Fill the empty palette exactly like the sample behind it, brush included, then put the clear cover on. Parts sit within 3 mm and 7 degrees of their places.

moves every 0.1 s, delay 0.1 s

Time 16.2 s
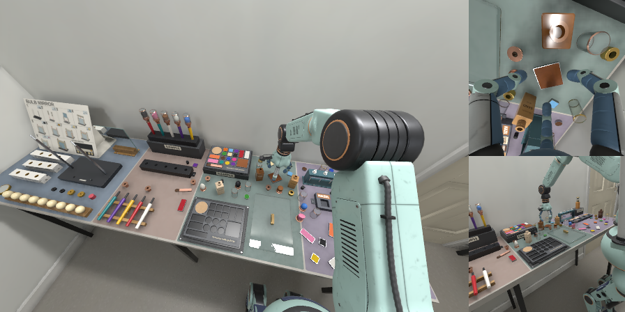C549 R553664366500600500541500591074t500455647i539522646m461522646e552546297

R500508499
hold
hold
hold
R500509500
R500518500
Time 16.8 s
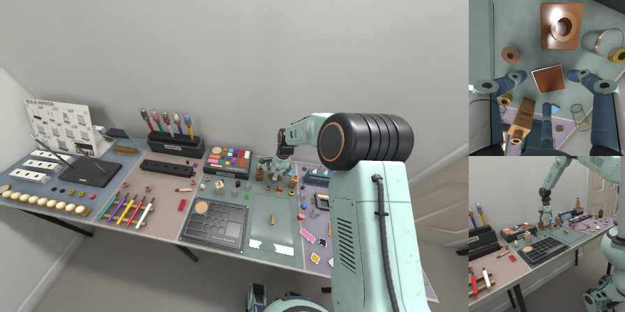C548 R553667366500600500541500591074t500455647i539522646m461522646e553549299

R500519500
R500515500
R500509500
hold
Rm500500501
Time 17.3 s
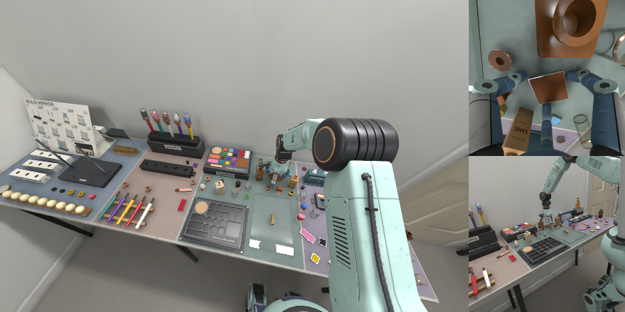C548 R553675366500600500541500591073t500455647i539522646m461522646e553553302

hold
Rt500506500i495498501m505498501
R500502500t500512500i490495500m510494500
Ri490494500
Rt500501499i497498499m505498499
Rt500504498i493496498m508495498
Rt500506497i491495497m511494497
Rt500507498i491495498m510494498
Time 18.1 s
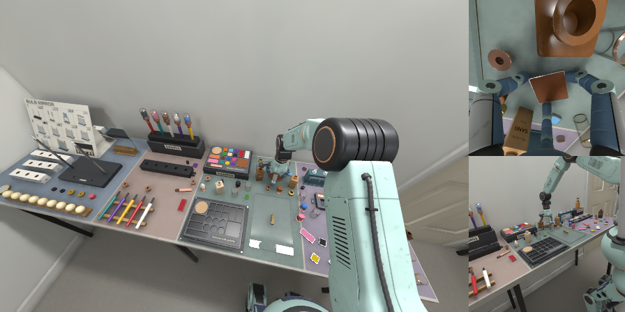C548 R553675366500600501541499591066t500460646i535520646m464521646e553553302

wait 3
R500500500
R500493500
R499482499
R497469494500502500500
R495461488500505500500
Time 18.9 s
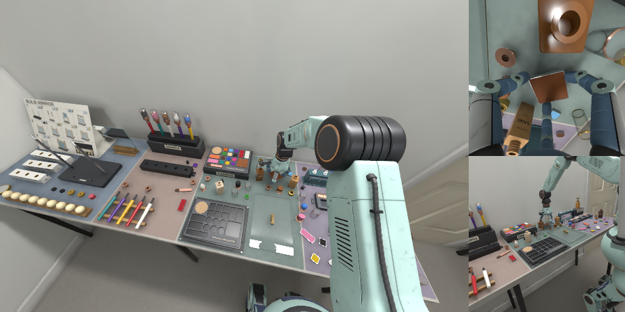C549 R553669365500600500541500591065t500460646i535520646m464521646e553551300

R490462477500507500500
R484470465499507500500
R480482458499508500500
R479491455499509500500
R477496454499509500500
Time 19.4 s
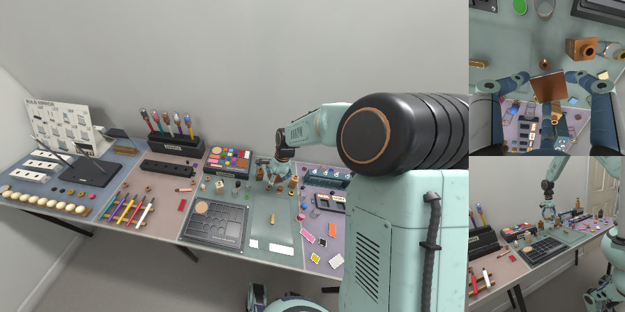C548 R545654348500600501553499585065t500460646i535520646m464521646e550533286

R474499454499509500500m509493498
R471500455499509500500
R469500458500509500500
R466500462500509500500
R463500464499509501500
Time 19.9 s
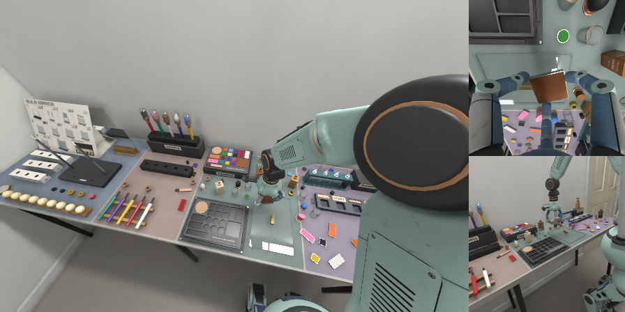C548 R529653324501600501567499574065t500460646i535520646m464520646e544523273

R460500467499509501500
R458500469499509500500
R457504470499508500500
R459509473500508501500
R464519476500507501500i493495498
